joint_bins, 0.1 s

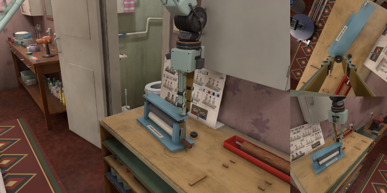R joints 4 37 99 0 44 -110, 812 -56 186, 0 0 -100, 96 28 0, 30. Torso joints 164. Base. Camera 151 -632 591, 58 72 -38, 78 -62 0

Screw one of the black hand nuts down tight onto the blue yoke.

128 128 128 128 128 159 0 128 128 128 128
